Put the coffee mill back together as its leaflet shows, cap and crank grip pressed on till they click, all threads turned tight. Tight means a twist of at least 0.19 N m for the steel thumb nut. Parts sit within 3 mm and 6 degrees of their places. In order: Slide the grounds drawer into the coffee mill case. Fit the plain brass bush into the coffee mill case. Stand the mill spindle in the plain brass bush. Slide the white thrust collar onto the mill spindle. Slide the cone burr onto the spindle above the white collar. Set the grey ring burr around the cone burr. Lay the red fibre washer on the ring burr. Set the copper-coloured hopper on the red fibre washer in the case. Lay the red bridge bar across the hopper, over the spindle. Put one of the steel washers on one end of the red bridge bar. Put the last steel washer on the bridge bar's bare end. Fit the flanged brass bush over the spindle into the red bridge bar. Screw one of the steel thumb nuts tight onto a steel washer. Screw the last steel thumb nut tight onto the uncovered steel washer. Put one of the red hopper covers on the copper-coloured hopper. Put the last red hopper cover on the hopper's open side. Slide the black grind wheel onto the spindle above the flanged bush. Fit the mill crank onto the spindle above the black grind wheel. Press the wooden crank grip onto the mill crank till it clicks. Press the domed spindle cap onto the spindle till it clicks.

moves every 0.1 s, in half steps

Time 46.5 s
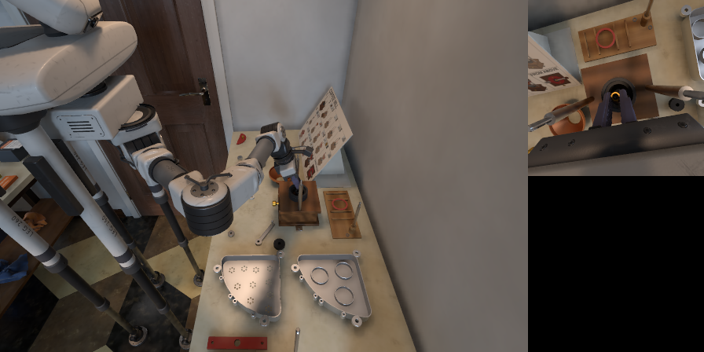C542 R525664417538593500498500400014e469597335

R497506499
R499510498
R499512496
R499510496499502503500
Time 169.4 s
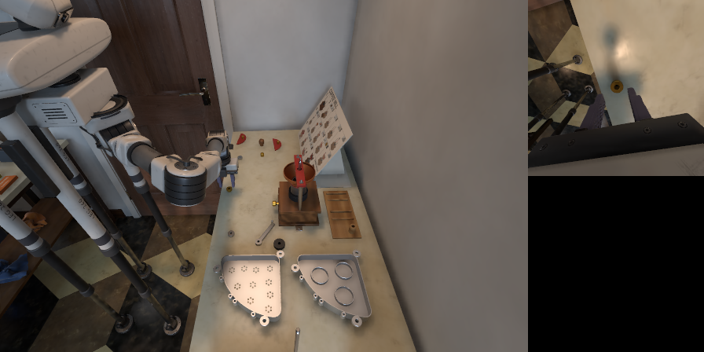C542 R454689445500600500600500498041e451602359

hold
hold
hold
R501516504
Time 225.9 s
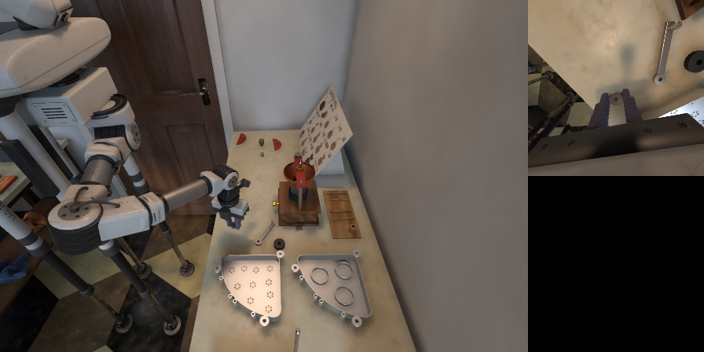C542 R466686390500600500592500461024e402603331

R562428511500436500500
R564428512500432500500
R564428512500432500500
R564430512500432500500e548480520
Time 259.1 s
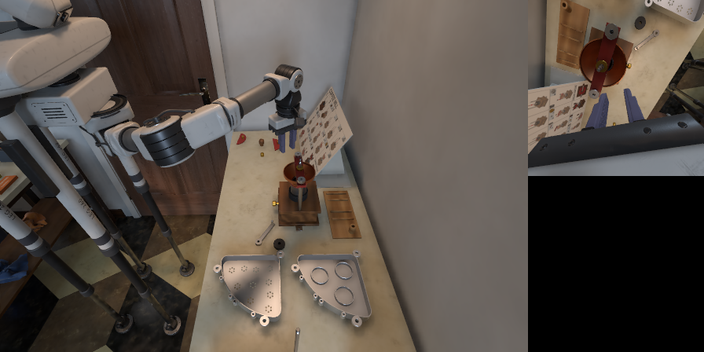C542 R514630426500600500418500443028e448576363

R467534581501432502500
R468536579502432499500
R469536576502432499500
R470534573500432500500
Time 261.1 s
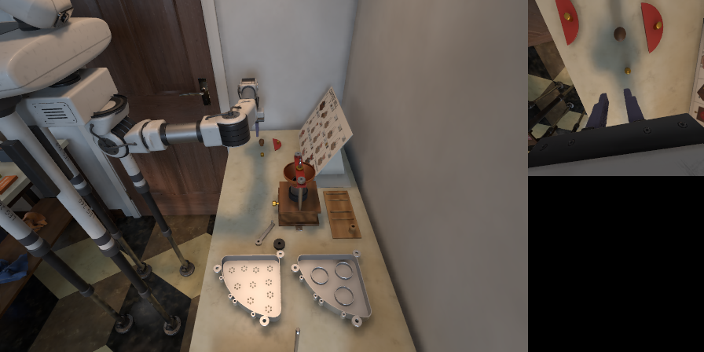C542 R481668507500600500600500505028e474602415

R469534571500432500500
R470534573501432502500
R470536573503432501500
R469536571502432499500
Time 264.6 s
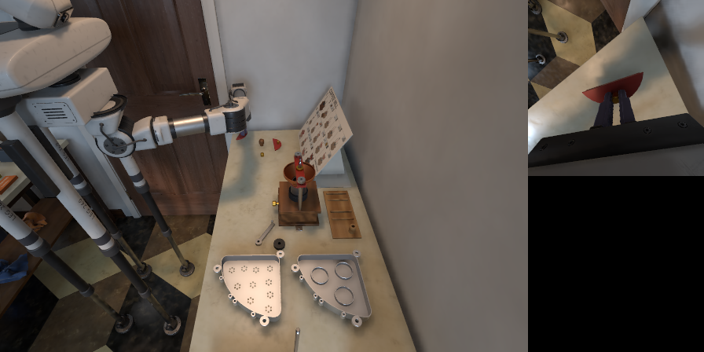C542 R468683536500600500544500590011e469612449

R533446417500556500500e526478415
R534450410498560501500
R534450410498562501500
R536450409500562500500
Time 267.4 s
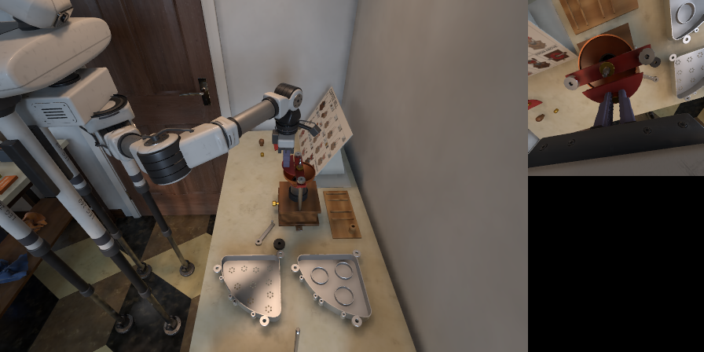C542 R514639416500600500487500401011e445583358

hold
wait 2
R500502500
R502508499
R503510501501500502500
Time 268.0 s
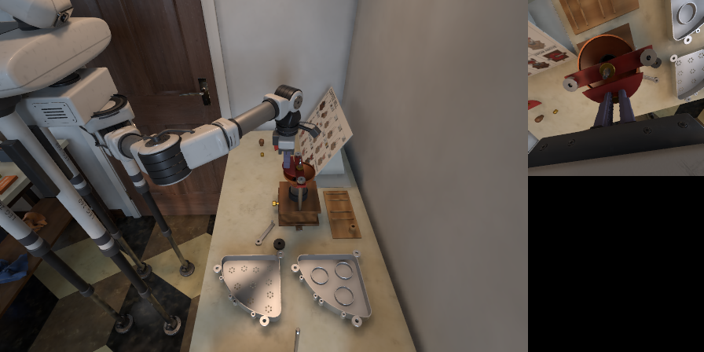C542 R514640416500600500487500401011e446584358

R503510501
R503512501
R503512501
R502510499
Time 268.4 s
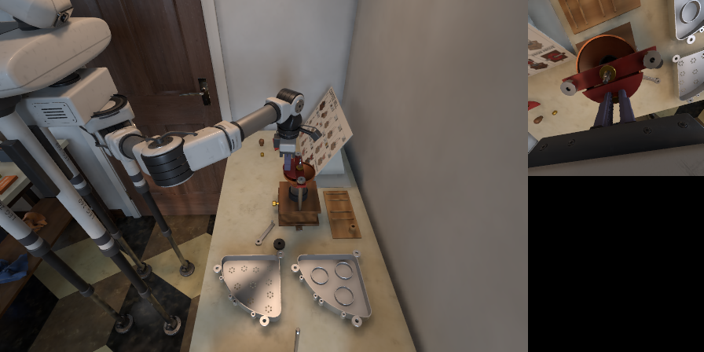C542 R515643417499600500487500401011e446585358

R502508499
R504506500
R503504501
R500506500
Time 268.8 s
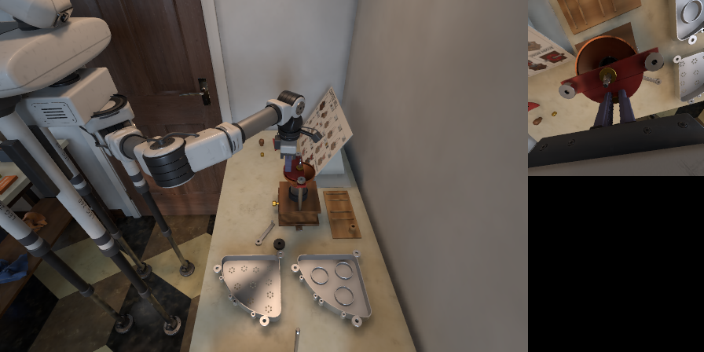C542 R515644417499600500487500401011e447586358

R500510500
R500510500
R500506500
hold
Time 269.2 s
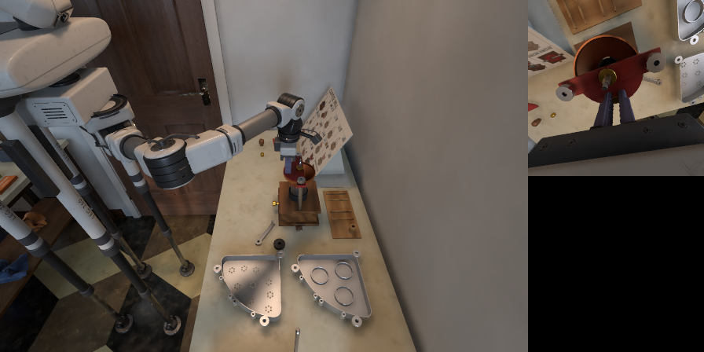C542 R515646417500600500487500401011e447587358

hold
R500502500500500500510
hold
hold
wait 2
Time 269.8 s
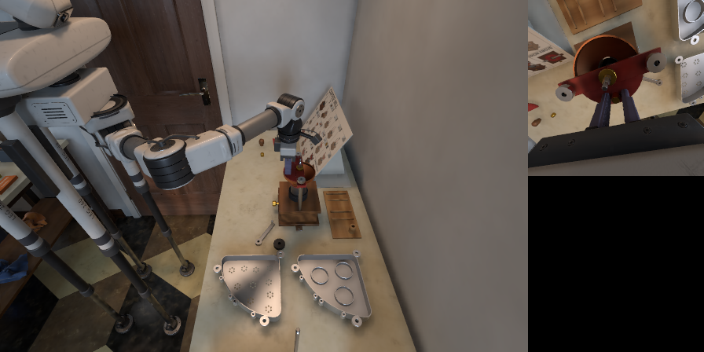C542 R515646416500600500487500401021e447587358

hold
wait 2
R500482500
R501464502500500500507
R500440511
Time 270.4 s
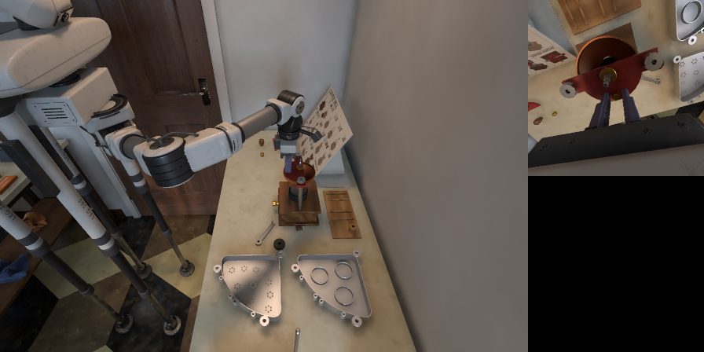C542 R515643417500600500487500401021e447585358

R500428528500498500500
R497454561500494500500
R496490591500490500500
R497518606500490500500
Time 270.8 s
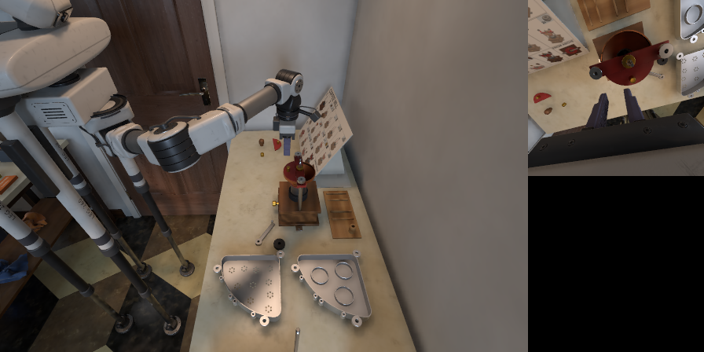C542 R515633429500600500491500400028e451580365

R497528606500490500500
R496538602500490500500e546522560
R494546598500490500500e544530560
R496552596500492500500
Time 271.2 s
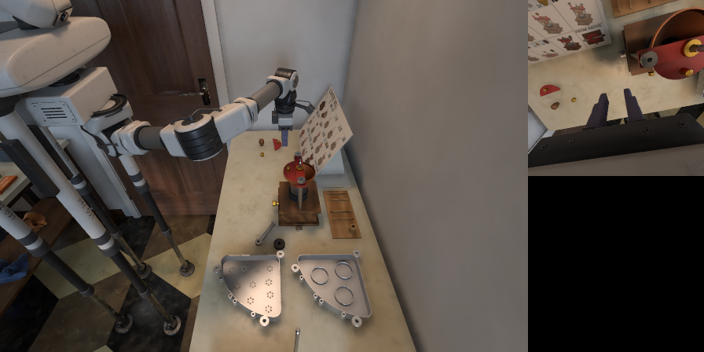C542 R514641451499600500499500400028e461584379

R497554595500492500500
R497554593500492500500
R497554595502490499500
R497554595501490497500
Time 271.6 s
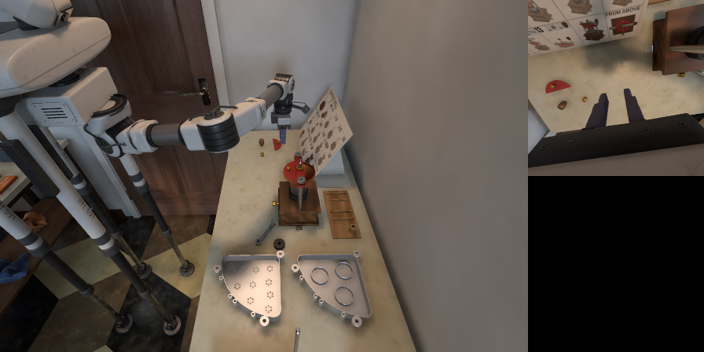C542 R514653472499600500505500400028e469591394

R495556594499492498500
R495554594500492500500
R497554593502490499500
R497554593502490499500
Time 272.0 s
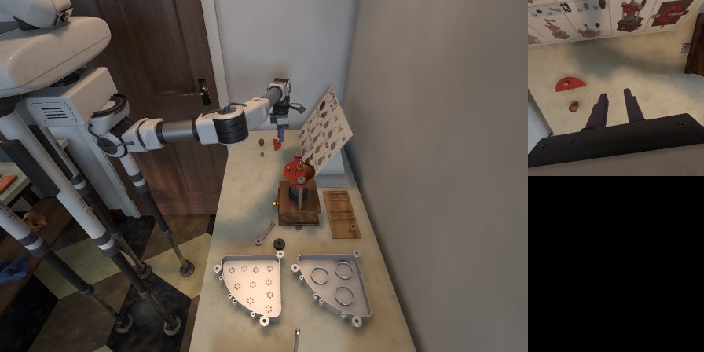C542 R513663490499600499511500401028e473598412

R497556593500492500500
R496554596500492500500
R495554594501490497500
R496554591501490497500
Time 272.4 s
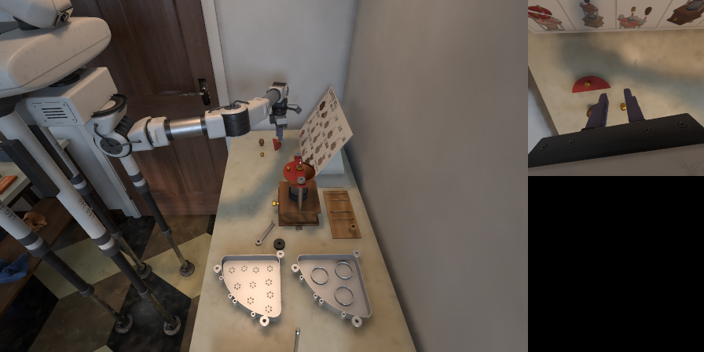C542 R512677513499600500519500402028e473606433

R498550584502492499500
R499536565502494499500
R499524543
R501510519
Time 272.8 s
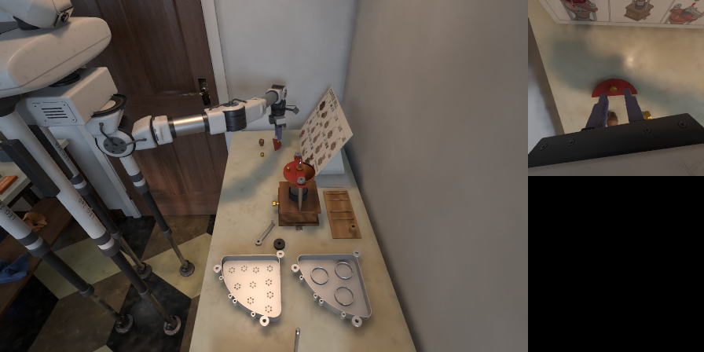C542 R512685528500600500523500403028e468612450

R500502506
hold
R500500500
hold
R499510498500498500500
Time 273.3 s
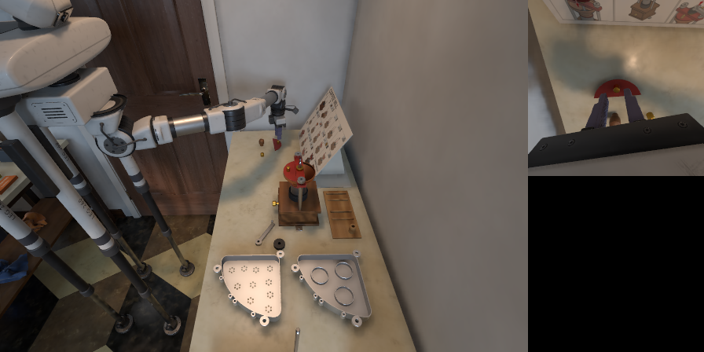C542 R512685528500600500523500403028e468612451

R499522498
R500532500
R500536500
R499534498
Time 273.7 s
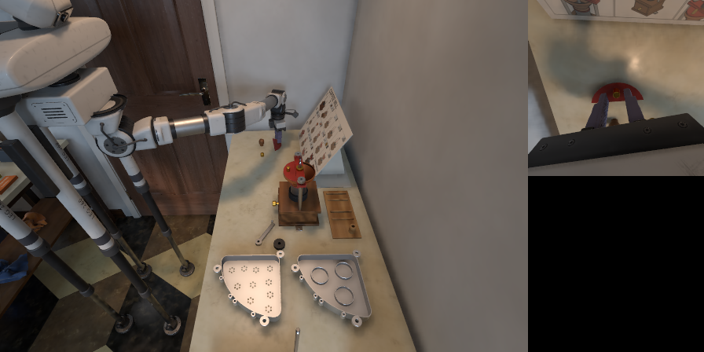C542 R512691528500600500524500403028e468615451

R500526500
R500514500
hold
hold
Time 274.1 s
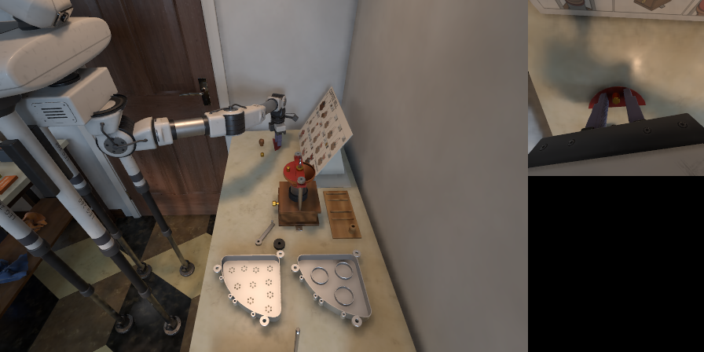C542 R512695528500600500524500403028e467617452

R500500500497500499471
hold
R500500500500500500500
R500500500
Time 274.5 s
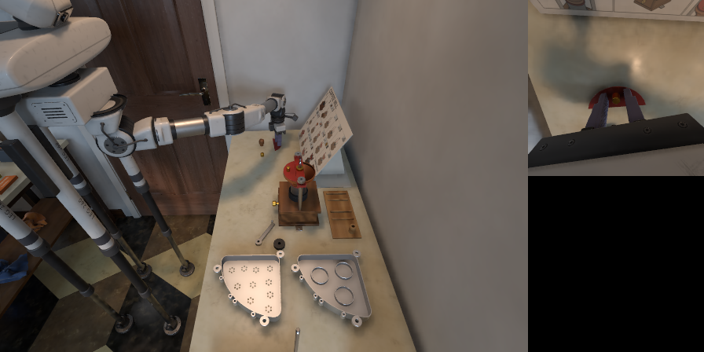C542 R512695528500600499524499403028e467617452

hold
hold
hold
hold
R500484500
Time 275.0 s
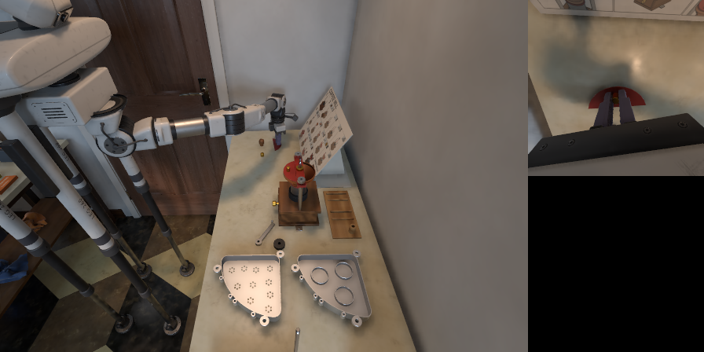C542 R512695528500600500524500403012e467617452

R500466496
R507444478
R512430457
R516428436500502500500
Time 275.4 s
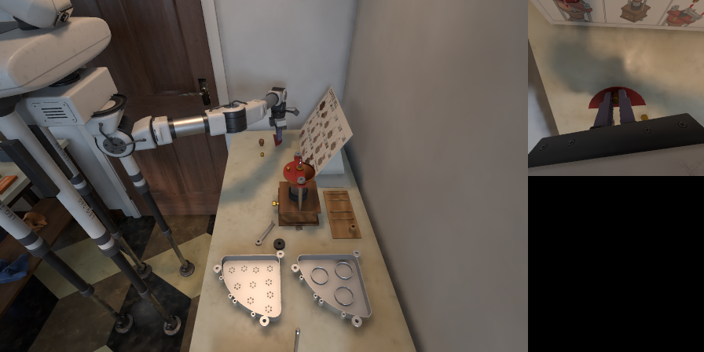C542 R513684523501600500524500403011e470611445

R518434423
R518438418501502502500
R518438418501504502500
R518438416
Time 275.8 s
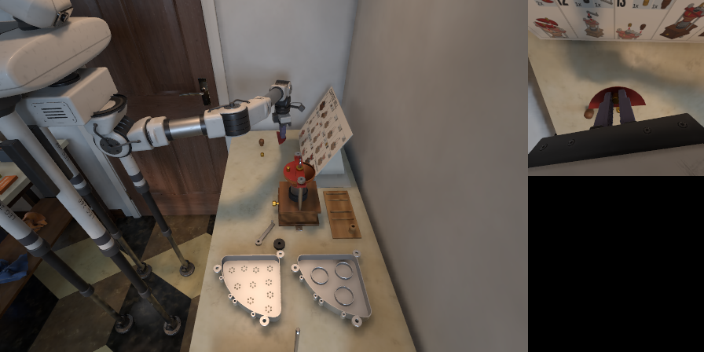C542 R517670506501600500522500402011e473602427

R518438416498502501500
R518436418
R518436418500502500500
R518438418501504502500
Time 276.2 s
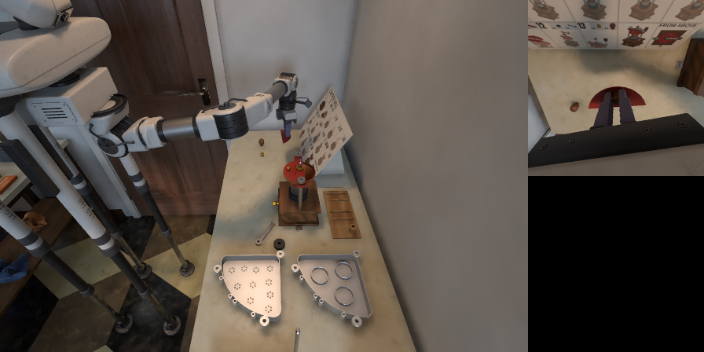C542 R520657488501600500520500402011e473594411

R520438418
R520438418498502501500
R518438418
R518438416500502500500
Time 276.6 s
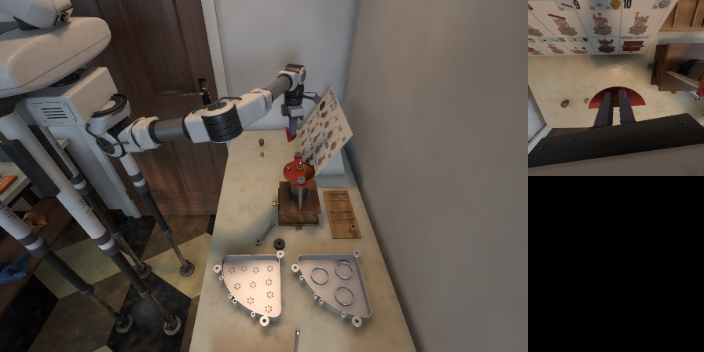C542 R524643470500600500519500402011e469587399

R519440416500504500500
R521442413
R521448413500502500500
R521454409500502500500
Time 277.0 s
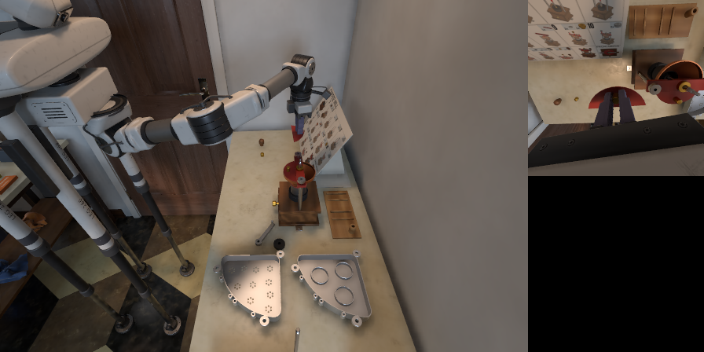C542 R528630451501600500517500401011e464581388

R520464407501504502500
R521478402
R522494400500502500500
R523510402498504501500
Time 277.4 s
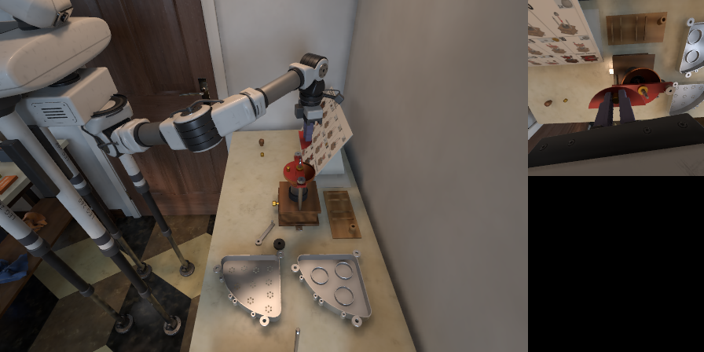C542 R533625430500600500515500401011e460580379

R520526411
R513546439e491532469
R508560469
R503554490
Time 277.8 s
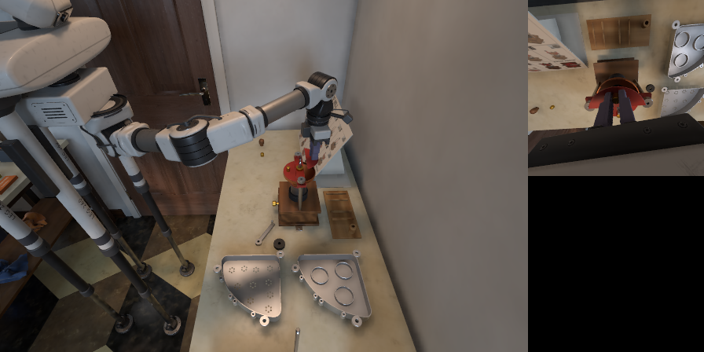C542 R536634416499600500513500401011e458585373

R499540498
R498522501
hold
hold
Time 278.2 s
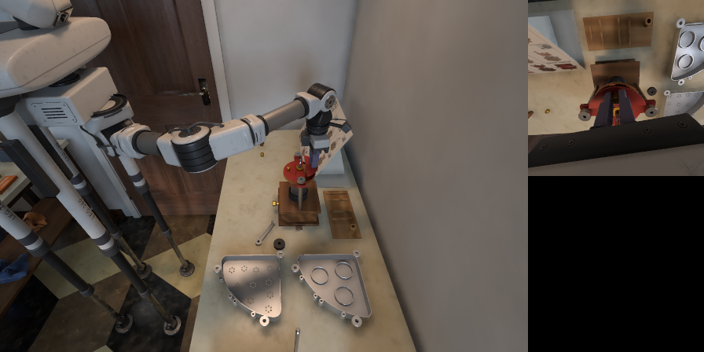C542 R536640416500600499513500401011e458588371

hold
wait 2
R498504501501502497500
R498508501
R497510499499500498500
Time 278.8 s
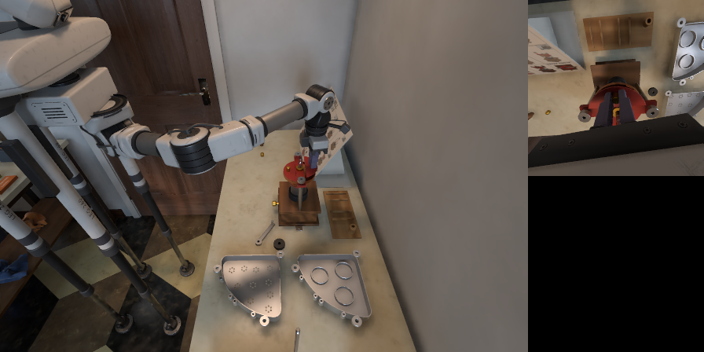C542 R535641416501600500513500401011e457588371

R498510501
R498512501
R498512501
R497508499
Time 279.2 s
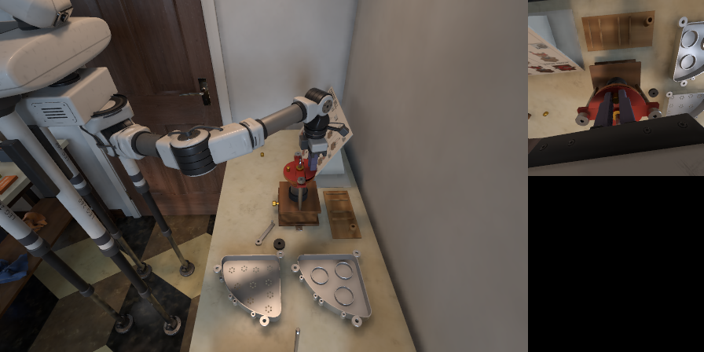C542 R535643416501600499513499401011e457589370

R496506500
R496506501
R498506501
R500508500
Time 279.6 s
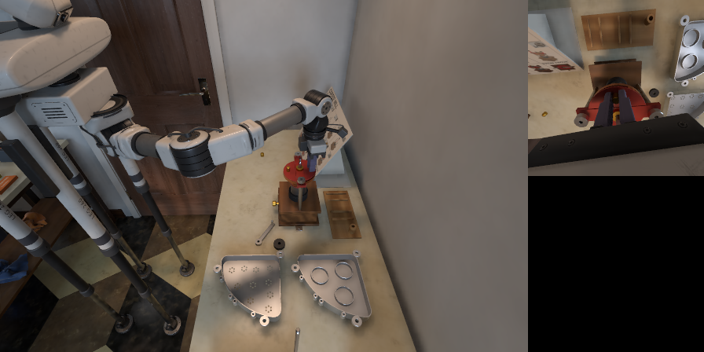C542 R534645416501600499513499401011e457590369

R502510499
hold
R500502500
hold
hold
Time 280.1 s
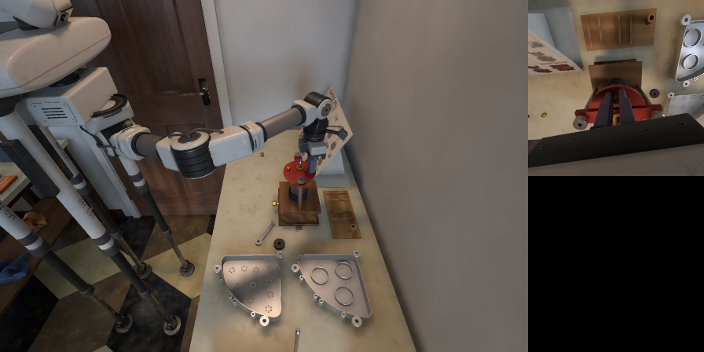C542 R535646416501600499513499401011e457590369

R500500500500500500510
hold
hold
hold
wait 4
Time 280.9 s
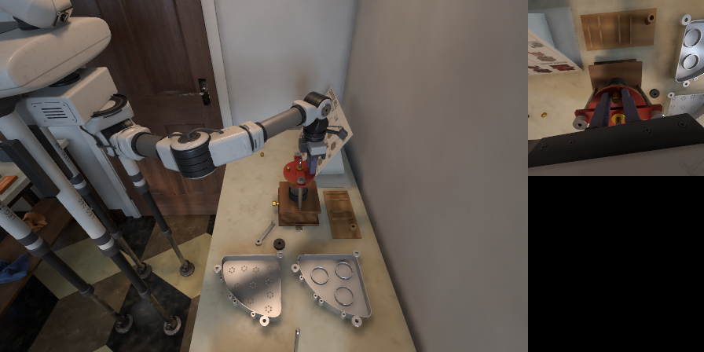C542 R535646416501600499513499401021e457590369

R500484500
R499464496500502500527
R491438486500510500500
R481422473500518500500
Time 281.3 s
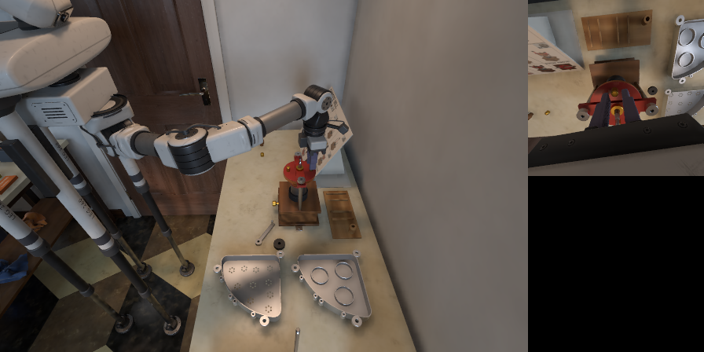C542 R534639415501600499510499400021e456587369

R473428461500526500500
R467448457500532500500
R463474454500534500500
R463492452500536500500
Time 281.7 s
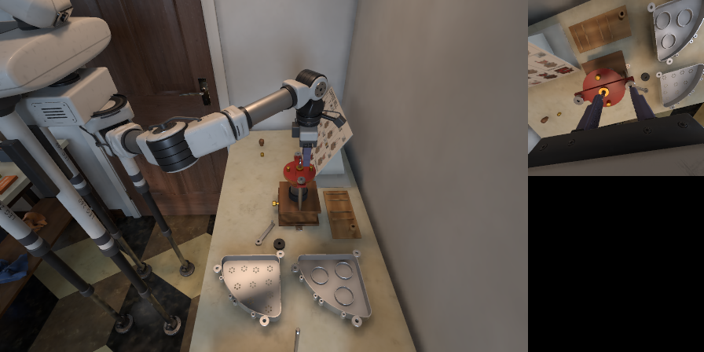C542 R527627406502600499487500401048e448580362

R461506447501536502500
R459516443501536502500
R455528438500538500500
R453538437500538500500
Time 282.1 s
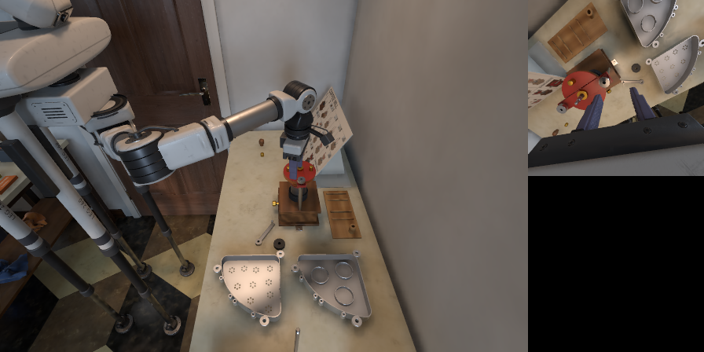C542 R518630394501600499460500408048e437579352

R459548449501534502500
R471558464501530502500
R481578473500522500500
R486596480500514500500
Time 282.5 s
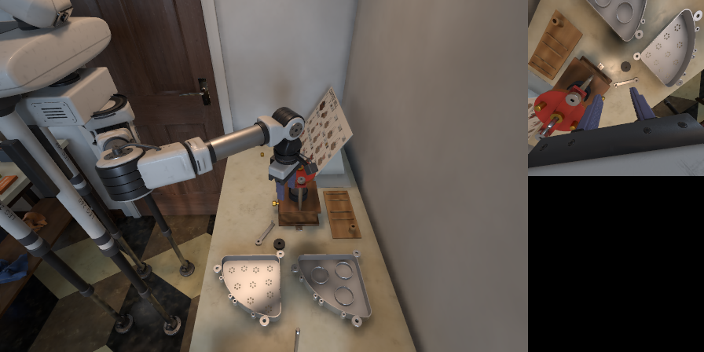C542 R511643385501600500441500419048e430584345

R487604482500510500500
R487606483500510500500
R485606484500512500500
R487606483500512500500
